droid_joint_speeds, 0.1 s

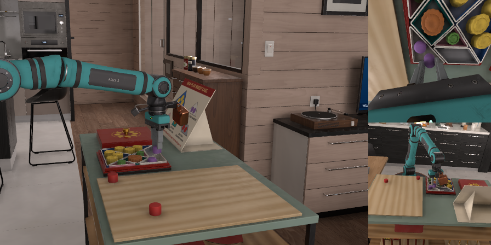R joints -31 17 84 0 79 5, 722 397 85, 0 0 -100, -45 90 0, 26. Camera 666 -1063 512, 10 97 -23, 99 -10 1

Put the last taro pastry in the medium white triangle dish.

[0.00, 0.02, 0.08, 0.00, -0.10, 0.00, 0.78]
